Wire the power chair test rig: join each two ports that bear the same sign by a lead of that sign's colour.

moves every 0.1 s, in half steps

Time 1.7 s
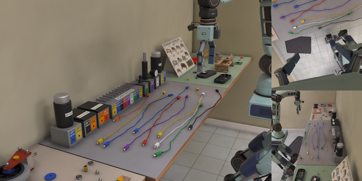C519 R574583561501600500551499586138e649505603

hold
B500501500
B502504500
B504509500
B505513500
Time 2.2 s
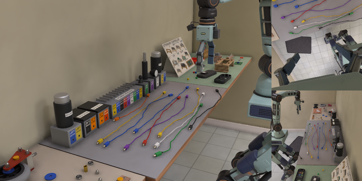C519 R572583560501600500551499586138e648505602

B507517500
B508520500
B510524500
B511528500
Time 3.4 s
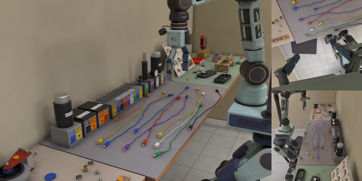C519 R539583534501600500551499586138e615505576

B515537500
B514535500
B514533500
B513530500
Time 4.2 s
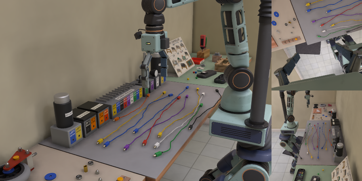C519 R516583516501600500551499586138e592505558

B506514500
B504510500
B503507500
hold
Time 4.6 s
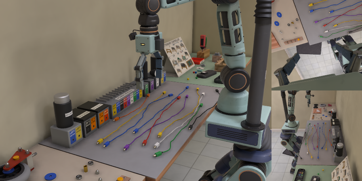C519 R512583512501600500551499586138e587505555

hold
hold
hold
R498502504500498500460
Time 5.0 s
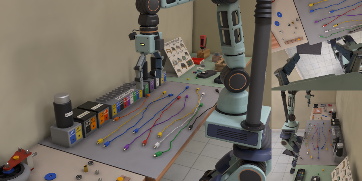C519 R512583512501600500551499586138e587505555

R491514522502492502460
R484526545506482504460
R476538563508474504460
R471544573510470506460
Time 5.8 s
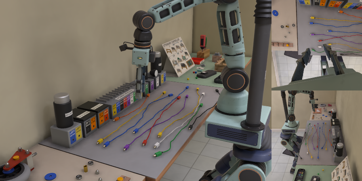C519 R502599538492599510516491598050e588505558

R471548581510466510500
R471548581508466510500
R471548581508466510500
R471548581508466512500
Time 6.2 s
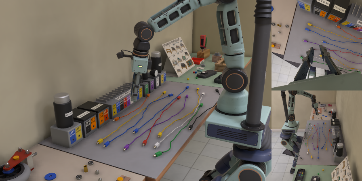C519 R495610556483598513490485598026e587505560

R471548581508464512500
R473548583506464512500
R471550583506466512500
R471548583506466512500
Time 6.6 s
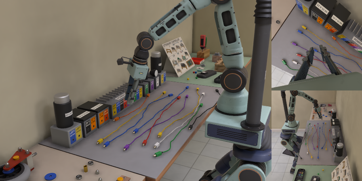C519 R489620574471595511467479592026e583506565

R471550583504464512500
R473550583502466512500
R473550585503464514500
R471548587503464514500
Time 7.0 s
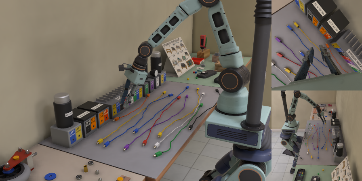C519 R483632592461592504445473579026e576510578

R473546585502466512500
R473546581502466512500
R478538565500472512500
R484526549500480508500
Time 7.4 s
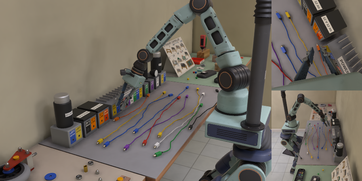C519 R477641609453588494430467564026e575521603

R491512524500490504500
R496504506500496502500
hold
hold
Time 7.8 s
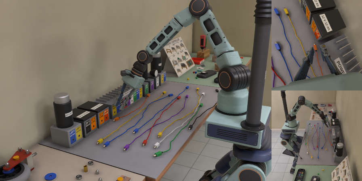C519 R476643612452587491428466560026e575524608

R494524500500502500495
R488548500
R486558501
R490554500
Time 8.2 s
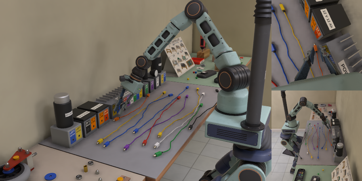C519 R474651613452587491428466561021e570529611

R496544500
R498532500
R500514500
hold
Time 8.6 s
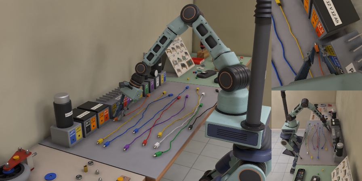C519 R473658613452587492428466561021e566532613

R500504500
hold
R500504500500500500479
R500502500
R500500500
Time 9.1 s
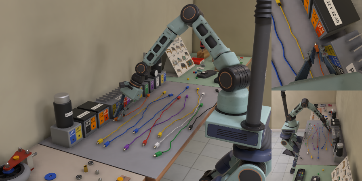C519 R473658613451587492428466561015e566532613

hold
hold
hold
hold
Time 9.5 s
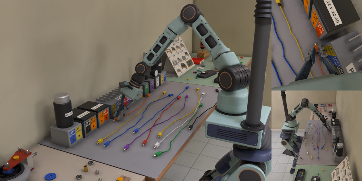C519 R473658612452587492428466561014e566532613

R506498498
R512498494
R516498491
R516500491
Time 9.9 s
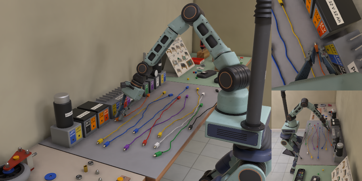C519 R475658611451587492428466561014e568531612

R512502494
R508502496
hold
hold
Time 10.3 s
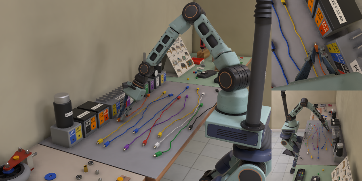C519 R477658610451587492428466561014e569530612

hold
R500500500500500500512
R500498500500500498500
R498500502492500490500
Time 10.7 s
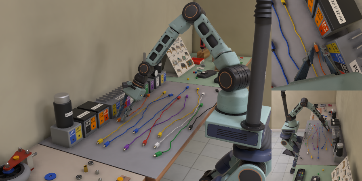C519 R477658610453588491428467561026e568530612

R496504502483500481500
R494506504481500477500
R494506502479500477500
R494506502479500477500
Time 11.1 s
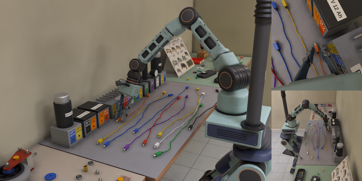C519 R476659611468592477424490564026e565536616

R496506504481500479500
R498506502489500486500
R500508500
hold
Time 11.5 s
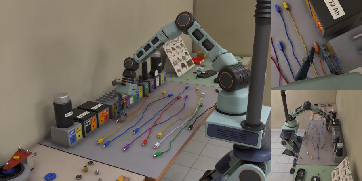C519 R476659612476593471423500564026e561541618

hold
R500504500500500500490
R500502500500500500490
R500500500500500502475
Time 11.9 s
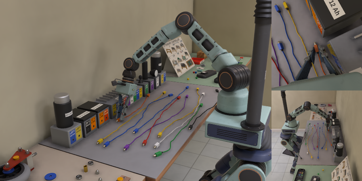C519 R476659612477593471423501564014e561541618

hold
hold
hold
hold
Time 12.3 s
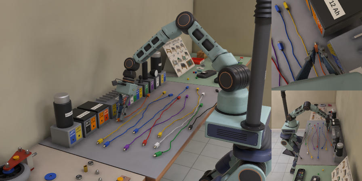C519 R476659612476593471423500564012e562541618

hold
R504474494500510500500
R508450488500520500500
R507444480502528500500
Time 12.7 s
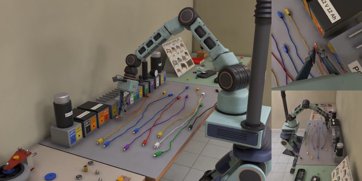C519 R477652610473593474430500572012e564536615

R499454472500534500500
R493466464498536500500
R489480462498536498500
R482490459500536498500
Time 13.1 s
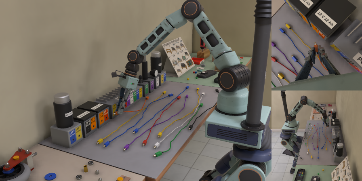C519 R475646602467593482452500588012e566526604

R480494457500536500500
R480494455500538502500
R480496457500536500500
R480498455500536500500
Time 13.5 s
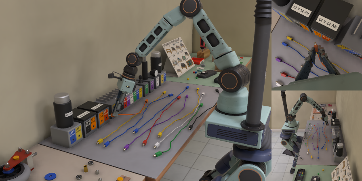C519 R471645593463593492479500598012e561521591

R480498455500538500500
R480496455500536500500
R478496455500536500500
R478496455500538500500
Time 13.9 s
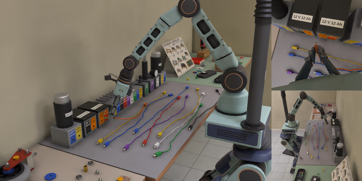C519 R466645583463593502506500600012e556519575

R480498455500538500500
R478502457500536500500
R476508459500536500500
R473518467500536500500
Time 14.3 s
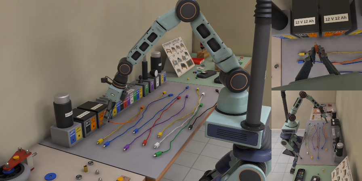C519 R461645574465593512533500594012e551521557

R471528477500534500500
R472536491500524500500
R476536501500514500500
R486524503
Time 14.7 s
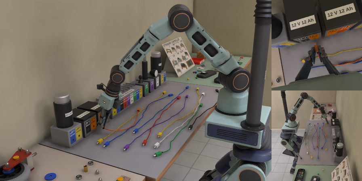C519 R456653572468593518548500588012e543528548

R496506502500502502500
hold
R502500500
R500502500
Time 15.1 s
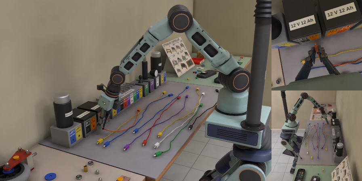C519 R456653573467593518548500587012e543529548

R498500506500502498500
R494500510
R492500510
R488500508
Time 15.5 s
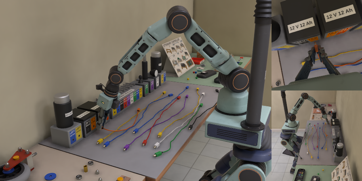C519 R454653574468593519549500587012e542529548

R488500506
R488500506
R488498506500500502500
R488498506
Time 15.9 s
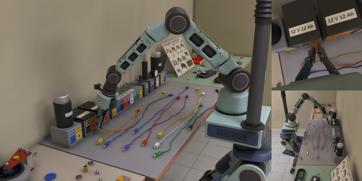C519 R452653575468593518549500587012e540531550

R490498506
R492496506
R494498504
R492500506
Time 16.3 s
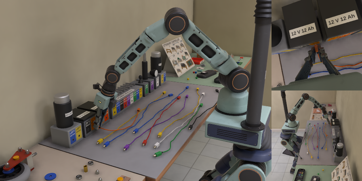C519 R451653576468593518549500587012e540531550

hold
R496500504
hold
R498500504502500502500
hold
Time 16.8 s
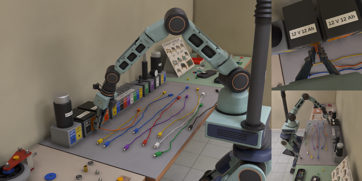C519 R451653576467593518549500587012e540531550

hold
R492500504
R488502506
R486502507
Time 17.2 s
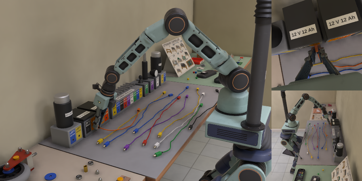C519 R450653576468593519549500587012e539532550

R486502509500502504500
hold
hold
R494502502500500502500
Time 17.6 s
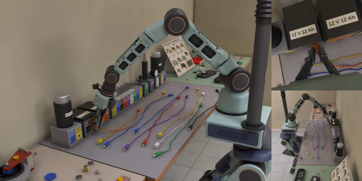C519 R450653576468593518549500587012e539532551

R502502498500500500500
hold
hold
hold
hold
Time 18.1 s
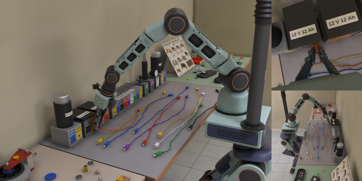C519 R450653576467593518549500587012e539531550

R502502500500500500513
R500502500
R500500500
R500494500500502500500
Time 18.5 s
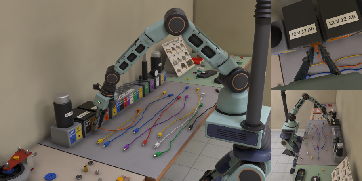C519 R450653576467593519549500587025e539532550

R510472500500510500500
R522450501500518500500
R537448523500528500500
R548462548500534498500
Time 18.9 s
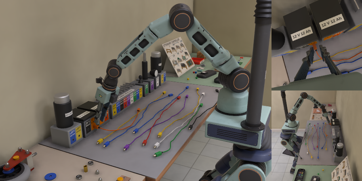C519 R455645578470593523560500580025e545527547

R553482566500538498500
R559494576500540500500
R559502578500538500500
R559502580500538500500
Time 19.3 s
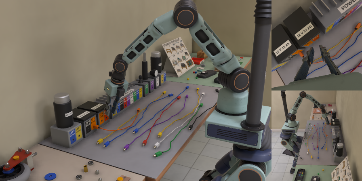C519 R467642594477593530580500560025e548524547

R557502582500538498500
R559502582500538498500
R559502582500538500500
R561502582502538500500
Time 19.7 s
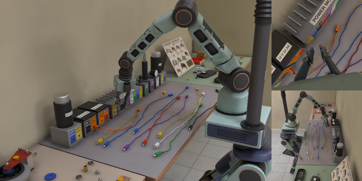C519 R480643612487593535594501534025e548523550

R559502582502538498500
R557502582500538498500
R557502580500538500500
R555502576500536500500
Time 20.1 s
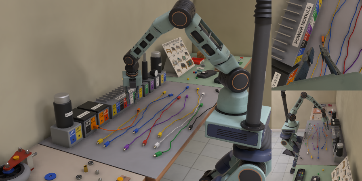C519 R493643630498593537600500506025e546525555

R544502560500530500500
R534502549502522500500
R519500525502510500500
hold
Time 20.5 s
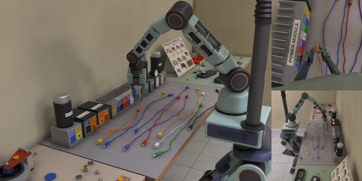C519 R501643640504593537599500489025e544527559

hold
hold
R498524496500502498492
R496546494500504498500
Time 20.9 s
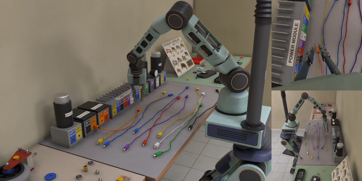C519 R501645640504593537599500489024e543528559

R496556494500504500500
R498552494
R500544496
R500532498
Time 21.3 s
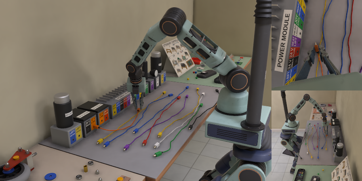C519 R500656639505593537599499487017e537533560

R500514500
R500504500500502500500
R500500500
R500500500500500500500
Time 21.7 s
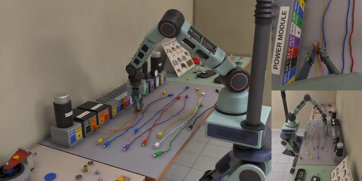C519 R500658639506593537599500486017e536535560

R500500500500500500483
hold
hold
hold
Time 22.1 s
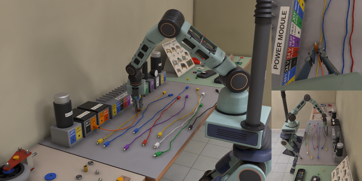C519 R500658639506593537599500486013e536535560

hold
hold
hold
hold
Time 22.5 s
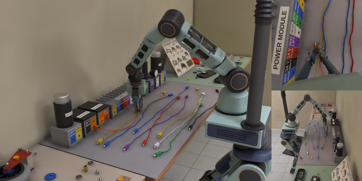C519 R500658639506593537599500486012e536535560

R500476498500490500500
R498452494500480500500
R491446480500472500500
R481456467500466500500
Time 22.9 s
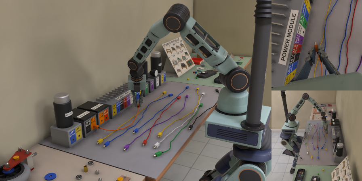C519 R499650637500593537600500499012e542528560

R472468451500464500500
R468478443500466500500
R463488435500464500500
R459494434500464500500
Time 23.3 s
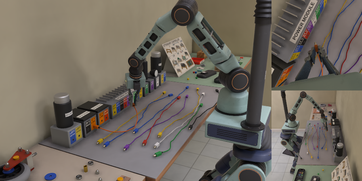C519 R492645625490593536597500526012e550522556

R461496431500464500500
R459496434500466500500
R459496432498464500500
R461496433498464500500
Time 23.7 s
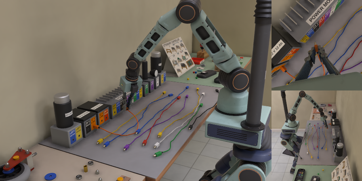C519 R484644610481593533586500551012e553520553

R461494433500464500500
R459496432500464500500
R457498434498464500500
R458502440498464500500
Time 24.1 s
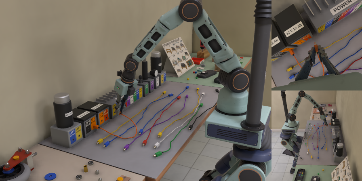C519 R475643595473593526569500572012e554519553

R458516452500466500500
R459530466500470502500
R463536485498478502500
R474534501498486500500
